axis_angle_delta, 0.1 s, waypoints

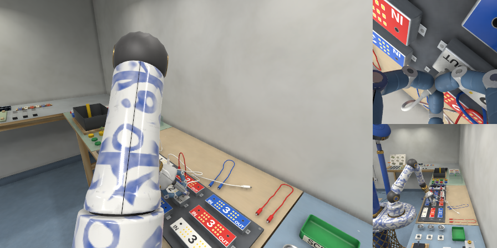R 391 257 52, 55 -33 -77, 13 94 -31, 8, tips 0 -11 132, 8 4 129, -13 9 132. Base. Camera 46 -135 538, 62 69 -37, 75 -66 1

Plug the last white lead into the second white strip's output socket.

position: 0.0 0.0 -0.2; rotation: 0.54 0.84 0.07 1.5; gripper: 0.0; thumb: 0.0 0.5 -0.3; index: -0.1 0.0 0.0; middle: 0.4 -0.3 -0.3
base: 0.0 0.1 0.0
